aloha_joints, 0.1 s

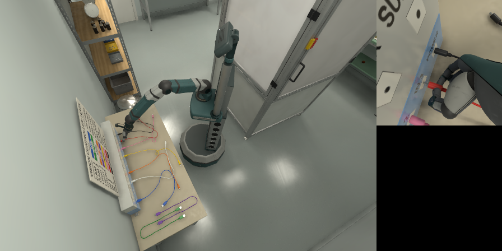R joints -36 61 68 28 113, 640 451 40, 11 76 -64, 40 -62 -68, 1, tips 19 34 106, 19 56 108, 6 45 62. Torso joints 621. Base. Camera 32 1003 1283, 8 -53 -84, -99 -16 1
[-0.627, 1.063, 1.181, 0.482, 1.974, 0.01, 0.019, 0.034, 0.106, 0.019, 0.056, 0.108, 0.006, 0.045, 0.062, 0.621, 0.000, 0.000, 0.000]

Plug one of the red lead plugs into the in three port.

[-0.628, 1.064, 1.176, 0.483, 1.975, 0.00, 0.020, 0.043, 0.102, 0.020, 0.048, 0.103, 0.006, 0.045, 0.062, 0.621, 0.000, 0.000, 0.000]
